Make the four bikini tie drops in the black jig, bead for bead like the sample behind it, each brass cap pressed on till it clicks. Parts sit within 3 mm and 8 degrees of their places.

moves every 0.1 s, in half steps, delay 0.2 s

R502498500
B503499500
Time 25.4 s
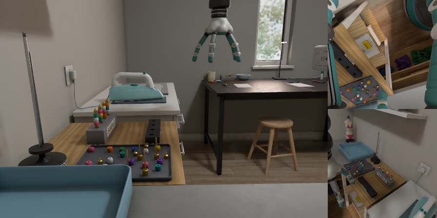C514 R551511500500600500515500401158t500410647i585472647m553573647r447573647l415472647e623391455

B512498500
B524496500
B535495500
B543494500
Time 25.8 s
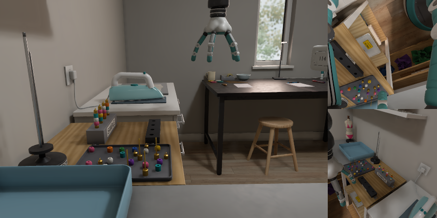C514 R549510500500600500515500401158t500410647i585472647m553573647r447573647l415472647e621391455

B546493500
B545493501
B540494501
B532495500
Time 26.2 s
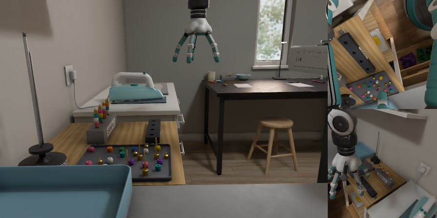C514 R532511500500600500515500401158t500410647i585472647m553573647r447573647l415472647e604391455

B521496500
B510498500
hold
hold
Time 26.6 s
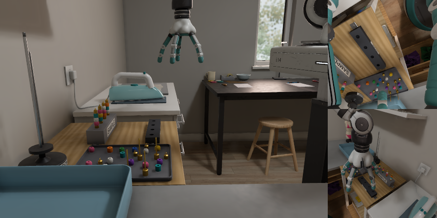C514 R516511500501600500515500401158t500410647i585472647m553573647r447573647l415472647e589391455

hold
hold
hold
hold
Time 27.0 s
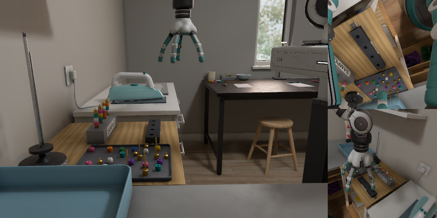C514 R517510500500600500515500401158t500410647i585472647m553573647r447573647l415472647e589391455

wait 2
Ri503499499l497499499
Ri512496494l488496494
Ri519494489l481494489
Ri516495490l484495490
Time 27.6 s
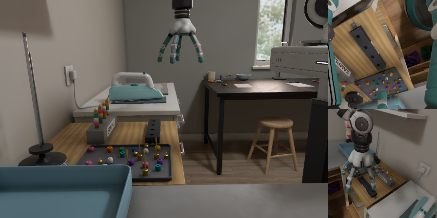C514 R517511500500600500515500401158t500410647i586472647m553573647r447573647l414472647e588391455

Ri513496491l487496491
Ri510497492l490497492
Ri508497493l492497493
hold
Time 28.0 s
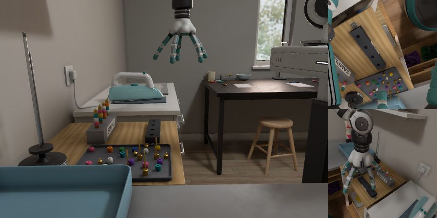C514 R517511500500600500515500401158t500410647i605466636m553573647r447573647l395466636e588391455

Rt500501500m499499500r501499500
R500498498t500504500i501500499m497496500r503496500l499500499
R501498496500502500500t500508500m496494500r504494500
R500498490500506500500t500510500m495493500r505493500
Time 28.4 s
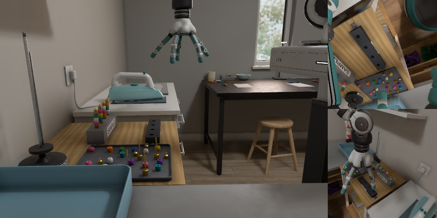C514 R517511500500600500515500401158t500411647i612463629m552572647r448572647l388463629e588391455

R497500483500510500500t500510500m494492500r506492500
R494500477500512500500t500508500m494492500r506492500
R494498470500514500500t500506500m494491500r506491500
R493498464500518502500t500505500m494491500r506491500
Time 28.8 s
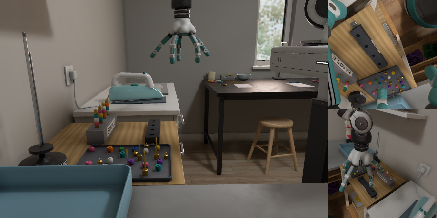C514 R516511497500600500510500400138t500423647i612463629m545562647r455562647l388463629e588391454

R490498459500522502500t500506500m494491500r506491500
R489498453500524500500t500507500m493491500r506491500
R489498449500526500500t500507500m493491500r507491500
R488498447500528500500t500508500m493491500r507491500
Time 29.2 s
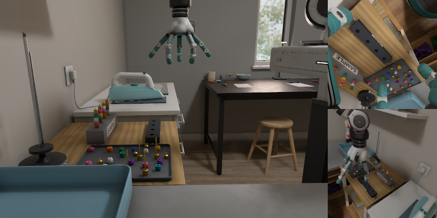C514 R514511489500600500495500400116t500431647i612463629m538552647r462552647l388463629e589391451

R488498447498530500500t500508500m493491500r507491500
R488498447498530500500t500508500m493491500r507491500
R486498446500528500500t500508500m493491500r507491500
R486500446500528500500t500509500m493490500r507490500
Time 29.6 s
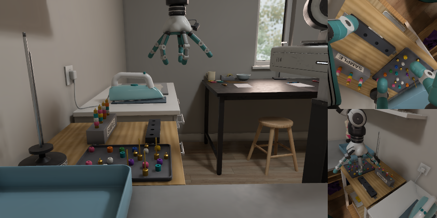C514 R511510479500600500476500403094t500439647i612463629m531542647r469542647l388463629e589390448

R488500449500528502500t500510500m493490500r507490500
R488498449498528502500t500510500m493490500r507490500
R488498447498528500500t500511499m493491499r507491499
R488498447500528500500t500511499m493491499r507491499
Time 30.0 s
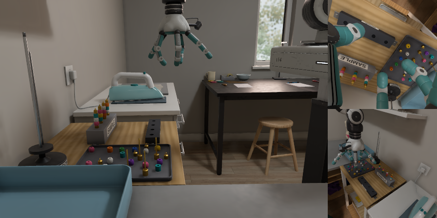C514 R508511467500600501456501410068t500450647i612463629m522531647r477531647l388463629e588390445

R488498449500528500500t500511500m493490500r507491500
R488500449498528502500t500511500m496494500r506492500
R488502447498528502500t500511500m497496500r503496500
R488506447500528500500t500511500m498497500r502497500
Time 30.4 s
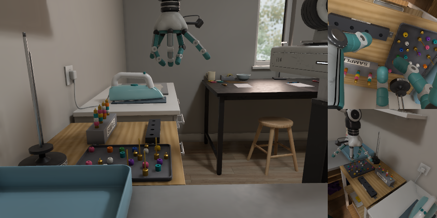C514 R504510455500600501438501422041t500464646i612463629m514520647r485521647l388463629e587390442

R486510448500528500500t500511500r501498500
R486518448498528500500t500502498i499500501m497496498r503496498l501500501
R488522449498528500500t500501500i501500500m499499500r500499500l499500500
R488530449500528500500t500502500
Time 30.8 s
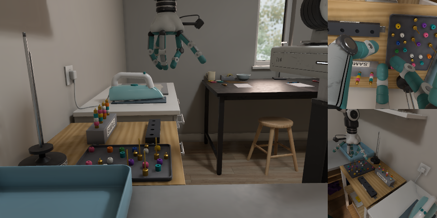C514 R501513442500600500421500439023t500479647i612463629m511516647r489515647l388463629e585391439

R488534449500528502500t500503499i499500501m499498499r501499499l501500501
R488538449500528502500t500500501i499500500m501500500r500501500l501500500
R488540449500528502500t500499501
R488544449498528500500t500502499i500500501m499499499r501498499l500500501
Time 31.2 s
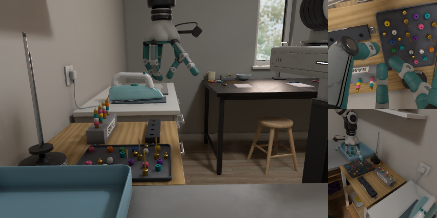C514 R498520430500600501409500458019t500481646i613463629m510514646r490514646l387463629e578394436

R488544449498528500500t500502500i501500499m500501500r499501500l499500499
R488542449500528502500i501500500l499500500
R488542449500530502500r499501501
R488544447498530500500
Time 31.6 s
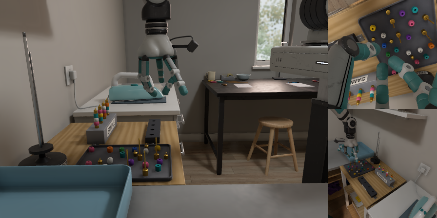C514 R494530418500600500402501478019t500482646i612464629m510514646r490514646l388464629e570398431

R486544446498528500500
R488542449500528502500
R487542451500528502500
R489540453498526502500
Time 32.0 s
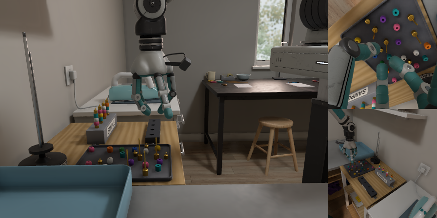C514 R491540406501600500400501500020t500482647i613463629m510515646r489515647l387463629e562404425

R490538457498524500500
R491534464500520500500
R492532468500518502500
R495526475500514502500
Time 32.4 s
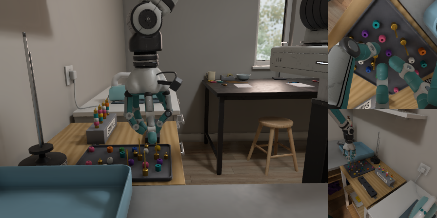C514 R488549396501600500402501520020t500482647i613463629m510515646r489515647l387463629e556411419

R498520481498510500500
R496512487498508500500
R499506494
R500500498500502502500
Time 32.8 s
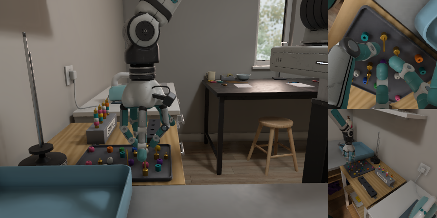C514 R487554390500600500404500529020t500482647i613463629m510515646r489515647l387463629e552416415

hold
R502498502500500500500
hold
hold
R501514506
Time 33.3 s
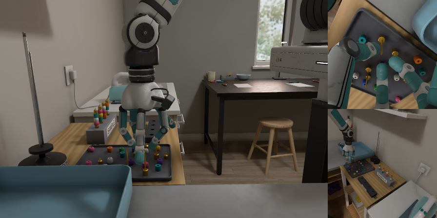C514 R487555390500600500405500531020t500482647i613463629m510515646r489515647l387463629e552417414

R498534508
R498552508
R499560506
R501554504
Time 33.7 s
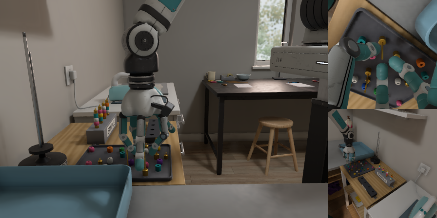C514 R486560390500600500405500531020t500482647i613463629m510515646r489515647l387463629e550420414

R502540502t500501500r501499500
R502524500t500505500m498497500r503496500
R504512501t500505500
R502504502t500505500m497496500r503496500
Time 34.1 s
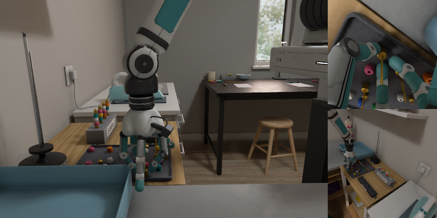C514 R486571391500600500405500531020t500482647i613463629m510515646r490514647l387463629e545427412

R502500502t500501499m500499500r501499499
Rt500505497i499500501m498497498r503496497l501500501
Rt500510494i496501504m495493495r506493495l504501504
Rt500513493i493502506m493491494r507491494l507502506
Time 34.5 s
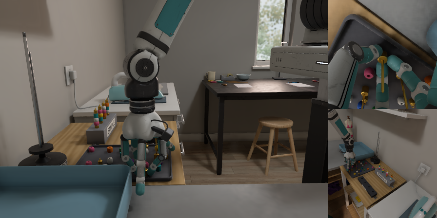C514 R486572391500600500405500531012t500486647i613463629m509512647r492511647l387463629e544428412

Ri493502506r506491494l507502506
Ri494502505l506502505
Rt500511494i494502505l506502505
Ri494502505l506502505
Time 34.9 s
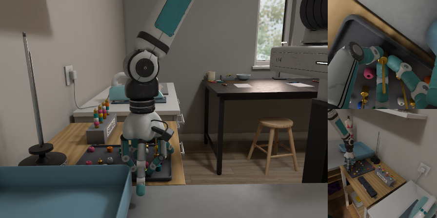C514 R486572391500600500405500531009t500488646i606465635m508511646r493510646l394465635e544428412

R503496505
hold
hold
hold
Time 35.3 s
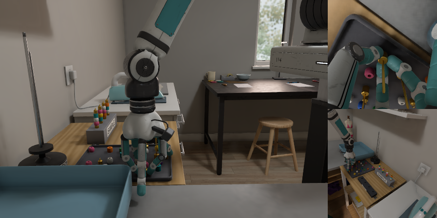C514 R486572391500600500405500531009t500488646i600467640m508511646r493510646l400467640e544428412

R502486500
R502474500
R502464502
R502464502
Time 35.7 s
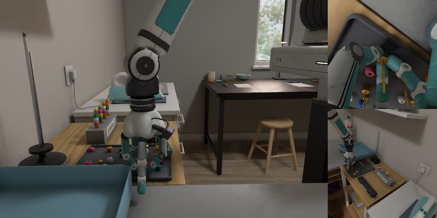C514 R486571391500600500405500531009t500488646i600468640m508511646r493510646l400467640e545427412

R502476502
hold
hold
hold
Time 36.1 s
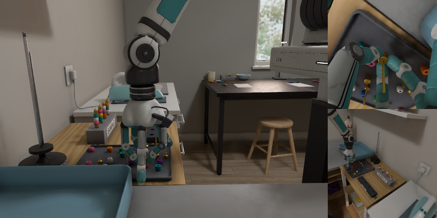C514 R487565391500600500405500531009t500488646i600468640m508511646r493510646l400468640e547423413

R499482516500502500500
R499466535500504500500
R501454567500508500500
R501452598500512500500
R502466618500514500500
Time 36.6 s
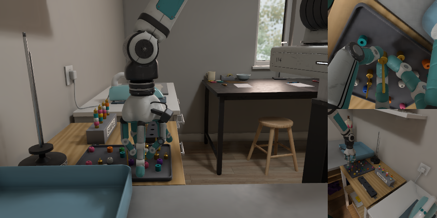C514 R486563393500600500405500532009t500488646i600468640m508511646r493510646l400468640e549421415

R504486629500514500500
R503498633500516500500
R501498633500516500500
R503500631502514500500
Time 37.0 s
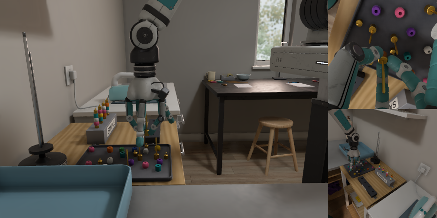C514 R486555418500600500409500541009t500488646i600468640m508511646r493510646l400468640e551414428

R503498631502514500500
R503498633502516500500
R503498633500516500500
R503500631500516500500
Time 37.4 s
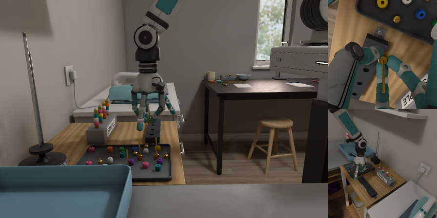C514 R486555447500600500414500551009t500488646i600468640m508511646r493510646l400468640e551413442

R504498629502516500500
R503498621502514498500
R504500607502512500500
R502508576502508500500
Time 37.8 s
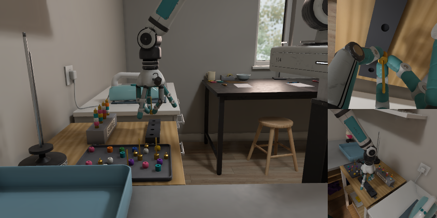C514 R487555476500600499421500561009t500488646i600468640m508511646r493510646l400468640e552416457

R501514545502506500500
R500510520
hold
hold
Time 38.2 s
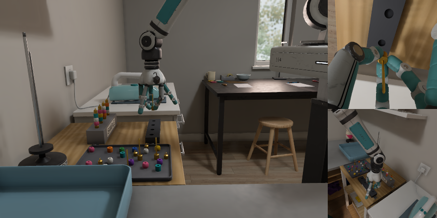C514 R487557492500600500425501566009t500488646i600468640m508511646r493510646l400468640e551420465

hold
R502498498
hold
R503498496
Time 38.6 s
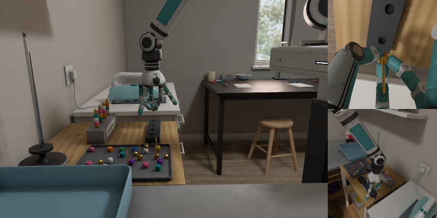C514 R487558494500600500426500567009t500488646i600468640m508511646r493510646l400468640e551421466

hold
hold
hold
R502512498
R504528499
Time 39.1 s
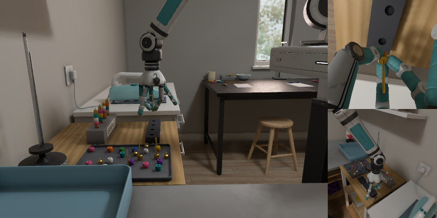C514 R487558494500600500426500567009t500488646i600468640m508511646r493510646l400468640e551420466

R502538498m493492494
R502538500
R502528500
R502518500
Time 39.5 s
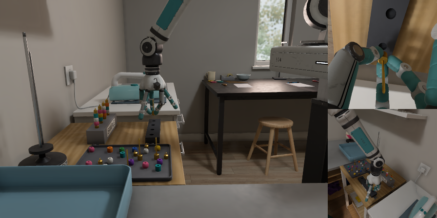C514 R487562493500600500426500567009t500488646i600468640m508511646r493510646l400468640e549424467

R502510500
R502508498
R502504498
hold
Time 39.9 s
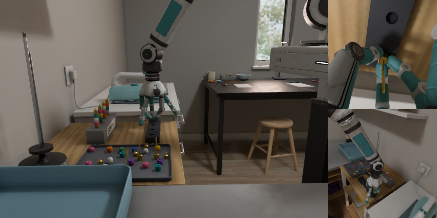C514 R487568493500600500426500567009t500488646i600468640m507511646r492510646l400468640e547427467

hold
R502498500t500505497m497496497r503496497
R502496500t500499500m500499500r500499500
Rm500501500r500501500
Rm500501500r500501500
Rt500500499m500501500r500501500
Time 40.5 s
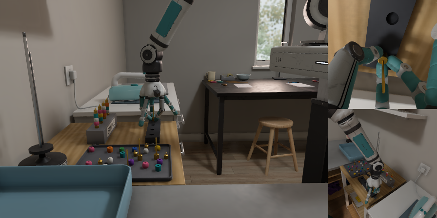C514 R487569493500600500426500567010t500488646i600468640m508511646r492511646l400468640e547427468

Rt500499499m501501499r499501499
Rt500497499m502502499r498502499
R502486498t500497500
R502472498i502499498l498499498
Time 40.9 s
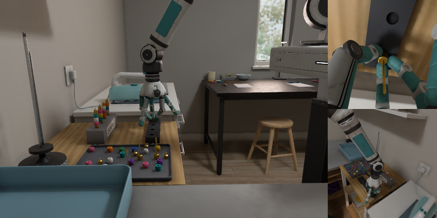C514 R487568494500600500426500567013t500486646i600468640m509513646r491512646l400468640e547427468

R500448498t500498501i507498494m501501501r499501501l493498494
R499426494500498500500i508497494l492498494
R499430475500492500500i510497492r500501501l490497492
R497450453500484500500i507498494l493498494
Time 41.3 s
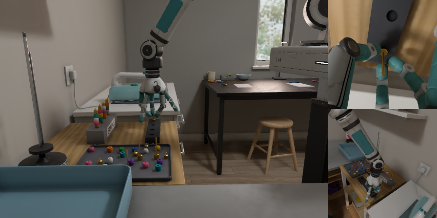C514 R487563493500600500426500567019t500483646i601467639m510515645r490514646l399467639e549423466

R492472423500474500500i504499496l495498496
R489488398498466500500i504499496
R488496384498462500500t500499500i504499496
R487500379500462500500l499500499
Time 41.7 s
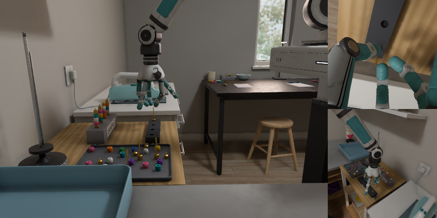C514 R486551483500600500418499558020t500482646i609465633m511515646r489515647l389464631e553415460

R487498377500460500500
R489498378500460500500
R487498377498460500500
R487498379498460500500
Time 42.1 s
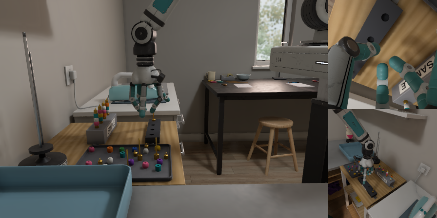C514 R483551461500600500406500535021t500481646i610465632m511515646r490515647l389464631e551414447

R487498379498460500500
R487498379500458500500
R487498379500460502500
R488500382498460500500
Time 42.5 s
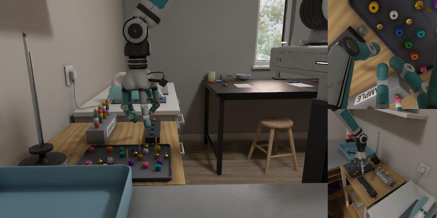C514 R480551430500600500400500501021t500481646i610465632m511515646r490515647l389464631e550415434

R489500390498462500500
R488502402498468500500
R493508429498476500500
R496514456498484502500
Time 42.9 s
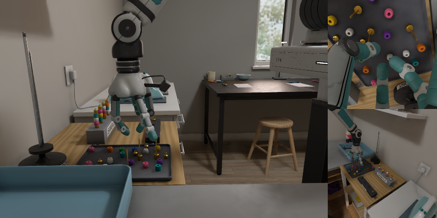C514 R477551404500600501404501471021t500481646i610465632m511515646r490515647l389464631e549418421

R498510481
R501504496
hold
R502498502500500500500
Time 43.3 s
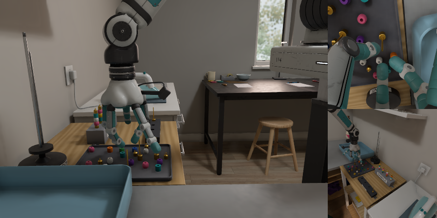C514 R475554393500600500409500459021t500481646i610465632m511515646r490515647l389464631e547422416

hold
hold
R502514502
R502536502
R502554502
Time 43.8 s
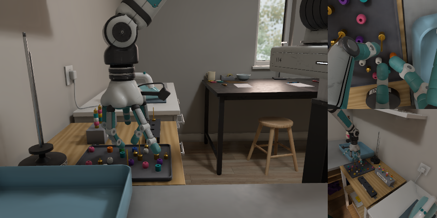C514 R475554393500600500409500459021t500481646i610465632m511515646r490515647l389464631e547422416

R502562502
R502556502
R502542502i503499497r501499500
R502526502t500504500m498497500r503496500
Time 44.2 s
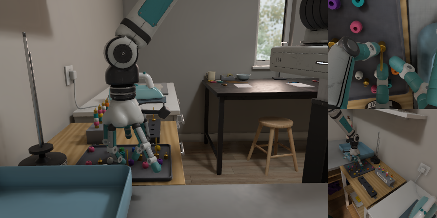C514 R475565393500600500409500459021t500481646i610465632m511515646r490515647l389464631e543429414

R502514502
R502504502t500504500m498496500r503496499
Rt500504500m498496500
Rt500503498m498498498r502497498l499499499
